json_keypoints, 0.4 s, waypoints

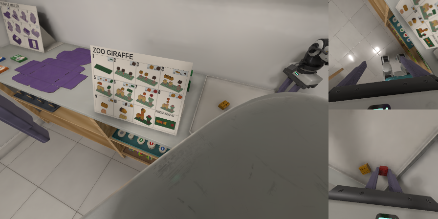R 122 -811 27, -7 -10 -99, 84 -54 0, 31. L 346 138 295, 0 0 -100, 0 -100 0, 128. Base. Head -37 52. Camera 130 -46 497, 49 -37 -78, -60 -80 0
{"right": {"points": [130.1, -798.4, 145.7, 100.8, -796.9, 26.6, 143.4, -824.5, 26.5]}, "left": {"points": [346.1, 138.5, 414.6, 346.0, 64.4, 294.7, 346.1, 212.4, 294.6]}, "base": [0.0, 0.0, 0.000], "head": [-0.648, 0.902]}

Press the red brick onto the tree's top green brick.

{"right": {"points": [133.5, -795.2, 154.5, 108.6, -796.5, 35.4, 142.4, -818.5, 35.4]}, "left": {"points": [346.1, 138.5, 414.6, 346.0, 64.5, 294.6, 346.0, 212.5, 294.5]}, "head": [-0.647, 0.901]}
